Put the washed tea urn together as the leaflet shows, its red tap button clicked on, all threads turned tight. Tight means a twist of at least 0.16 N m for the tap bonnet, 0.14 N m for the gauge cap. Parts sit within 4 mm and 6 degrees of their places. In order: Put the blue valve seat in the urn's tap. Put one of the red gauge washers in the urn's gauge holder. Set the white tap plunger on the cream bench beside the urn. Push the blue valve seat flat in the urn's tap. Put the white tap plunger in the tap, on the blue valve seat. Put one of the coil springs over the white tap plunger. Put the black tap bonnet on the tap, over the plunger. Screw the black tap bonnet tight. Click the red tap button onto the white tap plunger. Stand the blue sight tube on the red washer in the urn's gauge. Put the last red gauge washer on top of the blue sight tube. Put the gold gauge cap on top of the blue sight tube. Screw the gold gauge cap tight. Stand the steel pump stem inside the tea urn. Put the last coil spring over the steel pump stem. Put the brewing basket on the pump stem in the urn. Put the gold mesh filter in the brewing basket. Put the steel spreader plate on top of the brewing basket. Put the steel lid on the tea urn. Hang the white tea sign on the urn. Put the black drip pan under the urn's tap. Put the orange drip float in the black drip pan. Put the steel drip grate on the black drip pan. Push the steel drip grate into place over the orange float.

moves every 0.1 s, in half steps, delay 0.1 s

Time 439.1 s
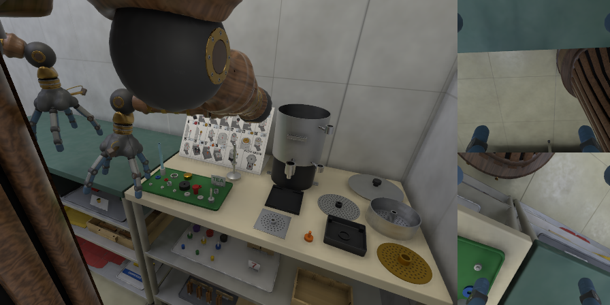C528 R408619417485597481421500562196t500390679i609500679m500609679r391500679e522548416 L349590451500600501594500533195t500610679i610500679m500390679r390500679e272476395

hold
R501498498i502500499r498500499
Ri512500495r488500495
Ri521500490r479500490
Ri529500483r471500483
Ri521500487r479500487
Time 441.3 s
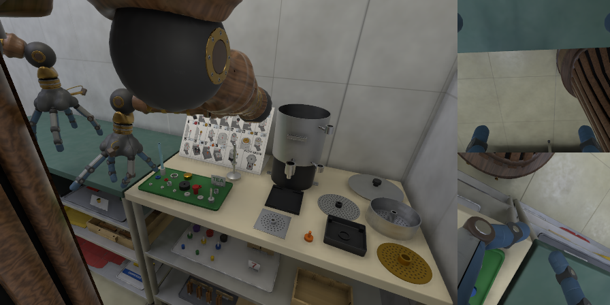C528 R408619417485597481421500562038t500480679i646500658m500538683r354500658e522548416 L349590451500600501594500533195t500610679i610500679m500390679r390500679e272476395

Rm500483496
R504508502m500487497
R504526511
R502536512501502498500m500497499
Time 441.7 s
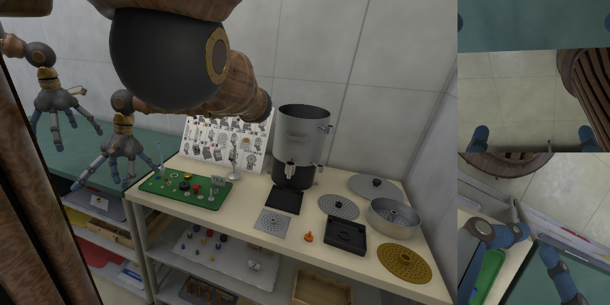C528 R409622418485597480421500562021t500480679i646500658m500521679r354500658e522549415 L349590451500600501594500533195t500610679i610500679m500390679r390500679e272476395

R501536507
R502524501502500501500
hold
R501500498
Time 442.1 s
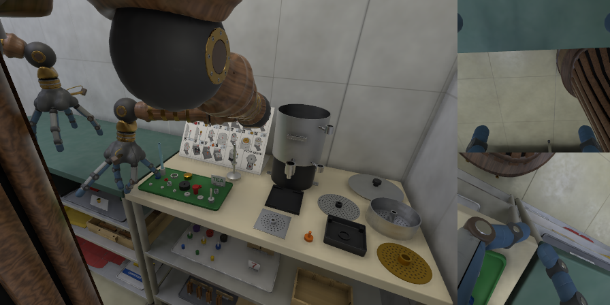C528 R409627419485597481422500562020t500480679i646500658m500520679r354500657e522552414 L349590451500600501594500533195t500610679i610500679m500390679r390500679e272476395

hold
hold
hold
R501500498
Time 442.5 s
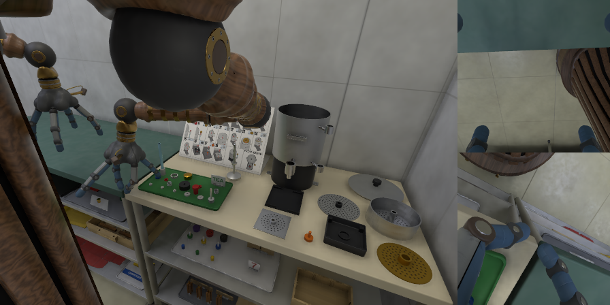C528 R409628419485597481422500562020t500480679i646500658m500520679r354500657e522552414 L349590451500600501594500533195t500610679i610500679m500390679r390500679e272476395

R502502496
hold
hold
hold
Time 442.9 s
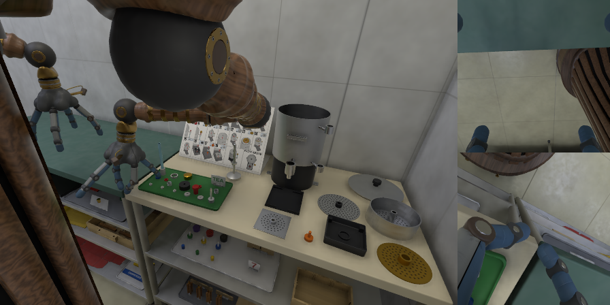C528 R409628419485597482422500562020t500480679i646500658m500520679r354500657e522552414 L349590451500600501594500533195t500610679i610500679m500390679r390500679e272476395

hold
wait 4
R501502498
R501504498
hold
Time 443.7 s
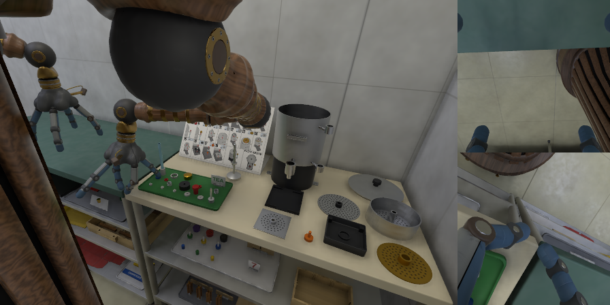C528 R409628419486597482422500562020t500480679i646500658m500520679r353500656e521552414 L349590451500600501594500533195t500610679i610500679m500390679r390500679e272476396

hold
hold
hold
R505500483e505500498
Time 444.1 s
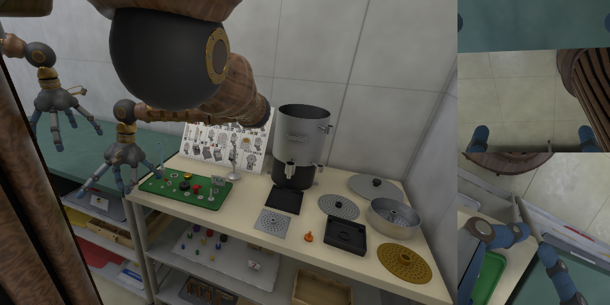C528 R409628419486597482422500562020t500480679i646500658m500520679r353500656e521552414 L349590451500600501594500533195t500610679i610500679m500390679r390500679e272476396

R509500469e511502496
R511500465e512506492
R511500465e512506492
R511500465
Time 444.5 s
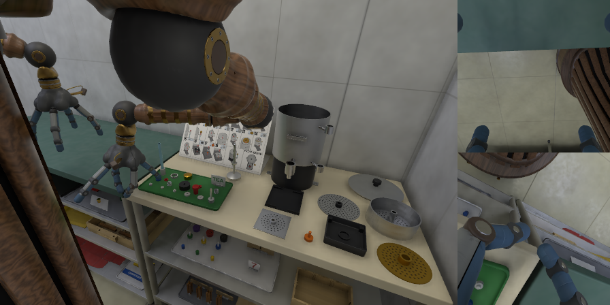C528 R411628413486597482421500562020t500480679i646500658m500520679r352501656e524552413 L349590451500600501594500533195t500610679i610500679m500390679r390500679e272476395

R511500465
R509500465
R509500469
R506500481
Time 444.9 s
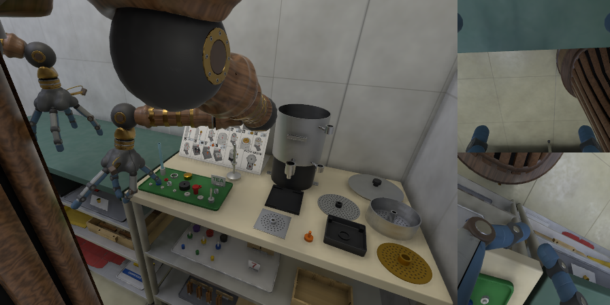C528 R413628406486597482421500562020t500480679i646500658m500520679r352501656e527554411 L349590451500600501594500533195t500610679i610500679m500390679r390500679e272476395

hold
hold
hold
hold
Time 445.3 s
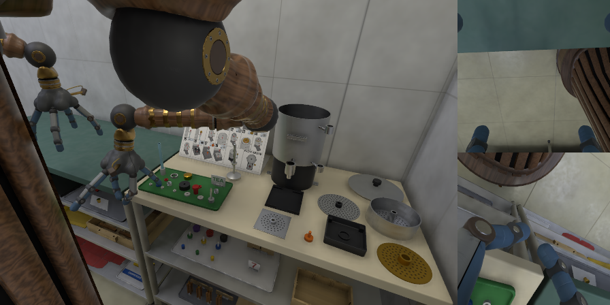C528 R413628405486597482422500562020t500480679i646500658m500520679r352500656e527554411 L349590451500600501594500533195t500610679i610500679m500390679r390500679e272476396

R501476498t500481495m500504484
R501454498t500484488
R505454504501492503500t500489485
R512466512504480502500t500499489
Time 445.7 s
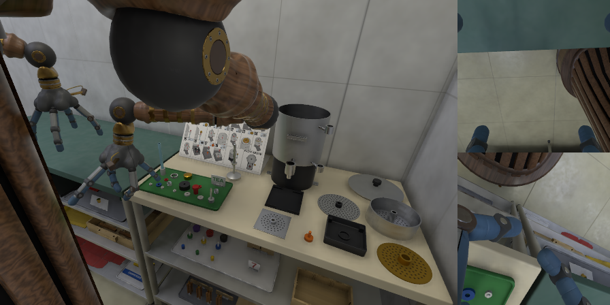C528 R413621406485597482420499560037t500466668i646500658m500522663r354500657e527551412 L349590451500600501594500533195t500610679i610500679m500390679r390500679e272476396

R522488525508462501500t500507495e503464514
R530510537513448501500t500507498e505462513
R536518544515440500500t500508499e509464510
R539516547515436500500t500497500i499500501m500495497r501500501e511464509
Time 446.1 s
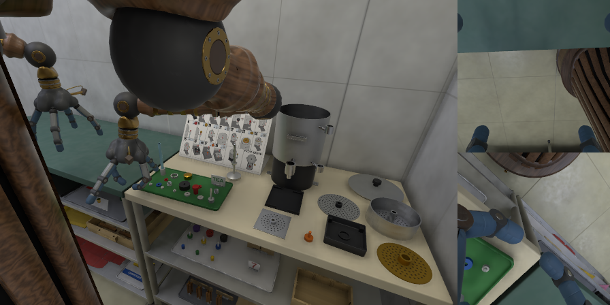C528 R419622414491599486404495527031t500473663i646500658m500524663r354500657e529543415 L349590451500600501594500533195t500610679i610500679m500390679r390500679e272476396

R542514549513434499500t500505495i495500505m500487491r505500505e511462509
R543514551514436497500t500502499i501500500m500498499r500500501e509462508
R542514549512436497500t500509496i496500503m500493496r504500503e505464509
R540514548511436496500t500511494i496500504m500490493r505500504e503466508
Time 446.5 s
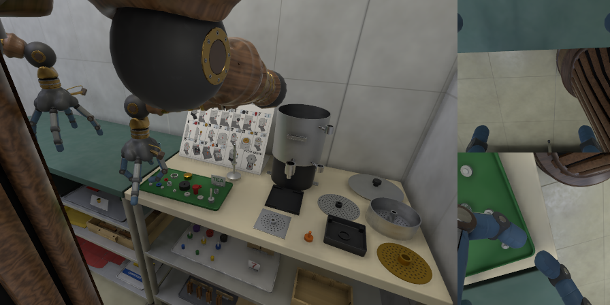C528 R429625426497600492403495476021t500477661i644500660m500517659r356500660e532535416 L349590451500600501594500533195t500610679i610500679m500390679r390500679e272476395

R537512544509442495500t500500502i503500497m500507504r497500497e501470507
R531508535507454494500i505500496m500510506r493500494e499476506
R516504518506474496500i506500495r490500491e498486506
R506500502503492499500r495500496
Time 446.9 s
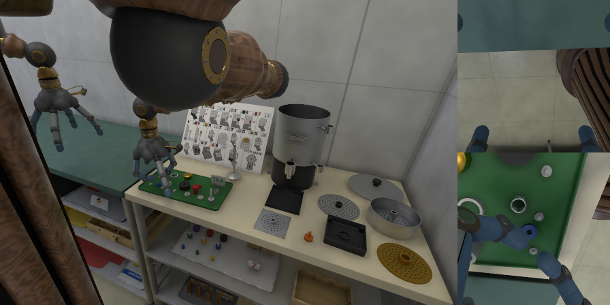C528 R435628434502600497417500444025t500477662i645500659m500522662r356500660e532529418 L349590451500600501594500533195t500610679i610500679m500390679r390500679e272476395

Rr497500497
hold
R499502497r499500499
R500518500
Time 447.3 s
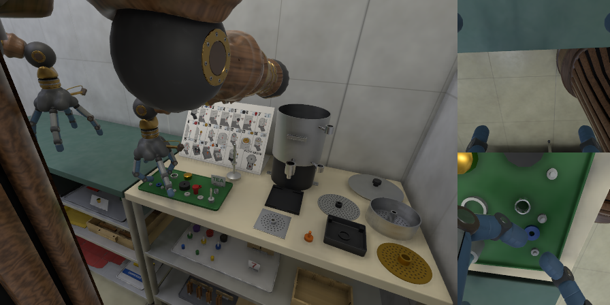C528 R435628434502600497417500444027t500477662i645500658m500523662r354500657e532529418 L349590451500600501594500533195t500610679i610500679m500390679r390500679e272476395

R500534500
R501538498501500503500
R502532496
R503518499
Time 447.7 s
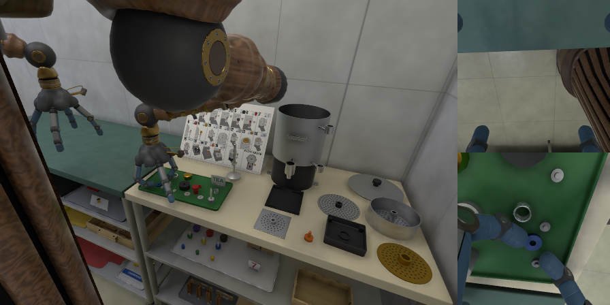C528 R435636434502600497417500444027t500477662i645500658m500523663r354500657e532534417 L349590451500600501594500533195t500610679i610500679m500390679r390500679e272476395

R501504498
Rt500499501
hold
Rt500502501m500498501
Rt500504501m500496501
hold
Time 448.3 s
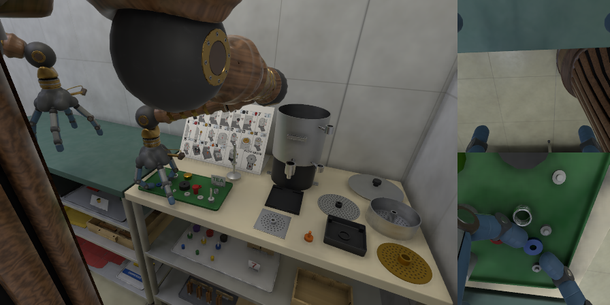C528 R435636434501600497417500444026t500478662i645500658m500523663r354500657e532535416 L349590451500600501594500533195t500610679i610500679m500390679r390500679e272476395

R502500496t500505500m500495500
Rt500505500m500495500
Rt500505500m500495500
Rt500501499m500497498r501500501
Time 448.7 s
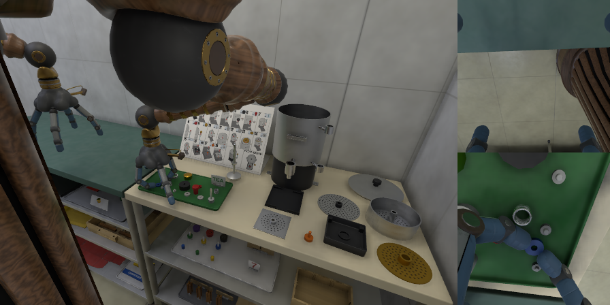C528 R435636434501600497417500444017t500482663i645500658m500519663r354500657e532535416 L349590451500600501594500533195t500610679i610500679m500390679r390500679e272476395

R501500498t500502497i496500503m500495496r506500505
Ri493500506r507500506
Rt500504497i491500507m500493496r508500506
Rt500504498i494500504m500494497r508500506
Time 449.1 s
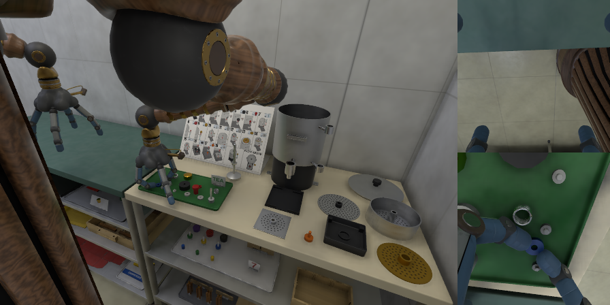C528 R435636434501600497417500444016t500483662i638500664m500518662r359500662e532535416 L349590451500600501594500533195t500610679i610500679m500390679r390500679e272476395

Ri496500503r508500506
Rr508500505
R502496496t500504498r508500505
R502482496r508500505
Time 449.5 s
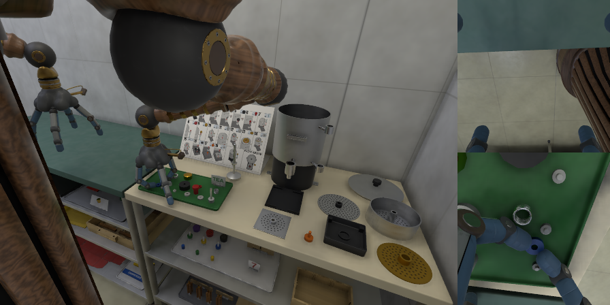C528 R435636434501600498417500444016t500483662i631500670m500518663r367500668e532534416 L349590451500600501594500533195t500610679i610500679m500390679r390500679e272476395

R504460500501500498500i501500499r508500505
R516434509503500497500r508500504
R530416515505500498500e529442499
R549414517506502501500e549440486
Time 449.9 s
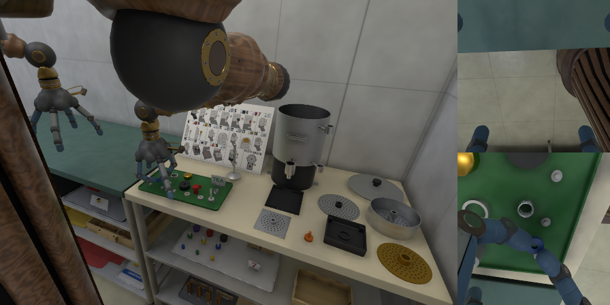C528 R437625436502600500417502444014t500484663i629500671m500517663r377500674e536526416 L349590451500600501594500533195t500610679i610500679m500390679r390500679e272476395

R571422513509502499500e568442473
R587438505509502499500e578452460
R596452494508504501500e584462447
R602462485506506501500e588464438
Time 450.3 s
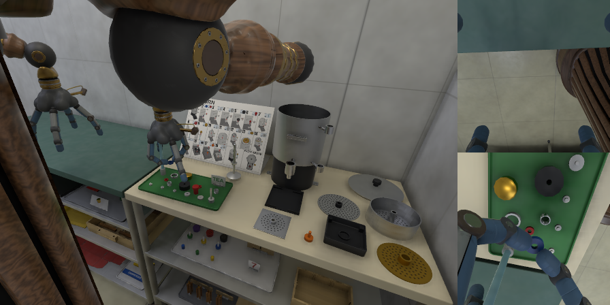C528 R454609438502600506416505446014t500484663i628500672m500517663r379500674e554515407 L349590451500600501594500533195t500610679i610500679m500390679r390500679e272476395

R605468480506506501500e588470427
R604472475506504501500e585472419
R603474473504504500500e580470415
R603476473504506500500e574472408
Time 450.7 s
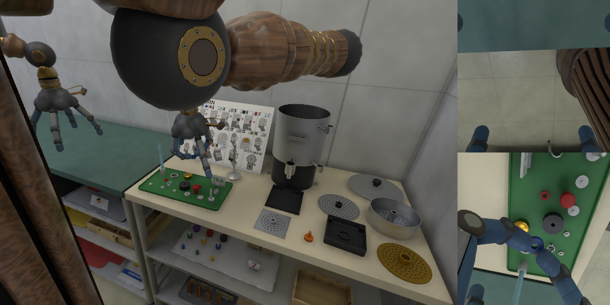C528 R477602434501599512414507449014t500484663i628500672m500517663r379500674e574508388 L349590451500600501594500533195t500610679i610500679m500390679r390500679e272476395

R605476473504506500500e571474400
R605478473504506500500e565474395
R604478471504506500500e558472390
R604476471504506500500e552470385
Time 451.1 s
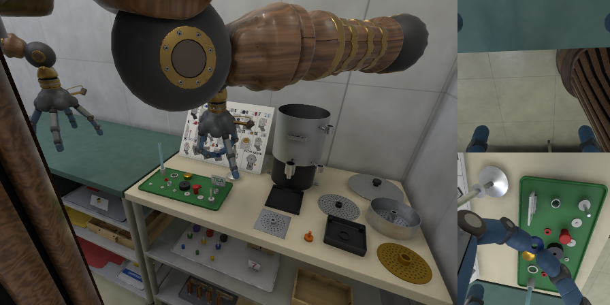C528 R500597429501599515412508453014t500484663i628500672m500517663r379500674e589502364 L349591451500600501594500533195t500610679i610500679m500390679r390500679e272477395

R604476471504506500500e540472387
R604478471504506500500e532474385
R604476471504506502500e524472384
R604474471504506502500e517474383
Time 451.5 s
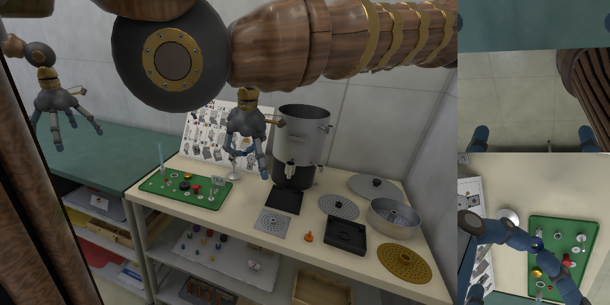C528 R523592422501598519410509458014t500484663i628500672m500517663r379500674e597495337 L349590451500600501594500533195t500610679i610500679m500390679r390500679e272477395

R604474471504506500500e512478386
R602476470504506500500e503478392
R600478471504506500500e498482399
R583492479504506500500e497500427
